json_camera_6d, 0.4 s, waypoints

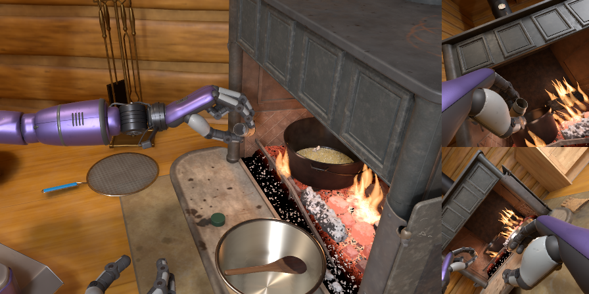R -182 280 947, 24 -50 83, 97 13 -20, 65, tips 26 36 218, 41 127 219, 11 127 219, -17 71 116, -37 68 105. L 67 -55 1272, 84 47 28, -54 80 28, 33, tips 27 -53 217, 41 -111 218, 11 -114 219, -17 -75 98, -39 -73 89. Camera 1065, 0 -83 -56
{"right": {"position": [-0.182, 0.280, 0.947], "rotation": [0.013, -0.856, -0.517, 0.972, 0.133, -0.196], "gripper": 0.065, "thumb": [0.026, 0.036, 0.218], "index": [0.041, 0.127, 0.219], "middle": [0.011, 0.127, 0.219], "ring": [-0.017, 0.071, 0.116], "little": [-0.037, 0.068, 0.105]}, "left": {"position": [0.067, -0.055, 1.272], "rotation": [0.097, 0.383, -0.919, -0.536, 0.798, 0.276], "gripper": 0.033, "thumb": [0.027, -0.053, 0.217], "index": [0.041, -0.111, 0.218], "middle": [0.011, -0.114, 0.219], "ring": [-0.017, -0.075, 0.098], "little": [-0.039, -0.073, 0.089]}}

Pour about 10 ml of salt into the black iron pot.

{"right": {"position": [-0.182, 0.280, 0.947], "rotation": [0.013, -0.856, -0.517, 0.972, 0.133, -0.196], "gripper": 0.065, "thumb": [0.026, 0.036, 0.218], "index": [0.041, 0.127, 0.219], "middle": [0.011, 0.128, 0.220], "ring": [-0.017, 0.071, 0.116], "little": [-0.037, 0.068, 0.105]}, "left": {"position": [0.067, -0.055, 1.272], "rotation": [0.100, 0.383, -0.919, -0.533, 0.800, 0.275], "gripper": 0.018, "thumb": [0.028, -0.076, 0.210], "index": [0.040, -0.101, 0.215], "middle": [0.011, -0.100, 0.214], "ring": [-0.018, -0.076, 0.097], "little": [-0.038, -0.073, 0.089]}}
